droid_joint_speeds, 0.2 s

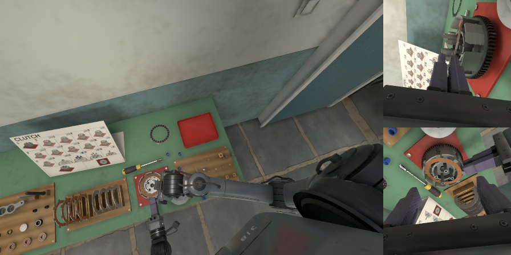R joints -9 7 -43 107 -7 -76 7, 306 45 981, 21 26 -94, -70 71 5, 94. L joints -28 3 -8 70 -17 36 76, 299 126 864, 90 -38 -20, -19 8 -98, 8. Torso joints 667. Base. Head -39 69. Camera 203 -36 1774, 28 -23 -93, -64 -77 0

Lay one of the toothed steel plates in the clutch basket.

[0.00, 0.00, 0.00, 0.00, 0.00, 0.00, 0.00, 0.00, -0.09, 0.00, 0.02, 0.17, -0.01, -0.09, 0.01, 0.90, 0.000, 0.000, 0.000, 0.00, 0.00, 0.00]
